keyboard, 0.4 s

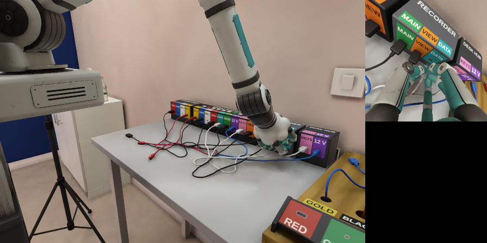R 315 290 672, 55 68 48, 46 23 -86, 11, tips 0 -11 144, 10 -3 143, 6 9 143, -6 17 145, -15 -11 145. Base. Camera 350, -1 29 96, 100 3 0

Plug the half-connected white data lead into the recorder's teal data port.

> x1 thumb 0 -2 0 index 4 -1 2 middle 2 3 2 ring -2 2 1 little -2 -1 1
